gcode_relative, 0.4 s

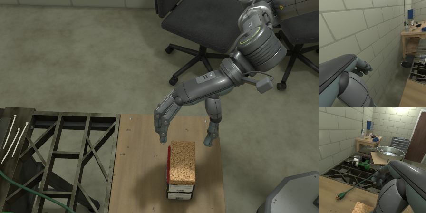R 535 -459 240, 43 23 -87, 70 -70 16, 83, tips 18 5 148, 25 106 149, 4 106 149, -14 106 145, -33 109 129. L 686 13 421, 20 -36 -91, -98 -10 -17, 114, tips 18 13 147, 25 -124 148, 5 -124 149, -15 -125 145, -33 -123 122. Camera 838 -229 870, -41 -43 -81, -73 68 1

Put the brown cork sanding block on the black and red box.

M2
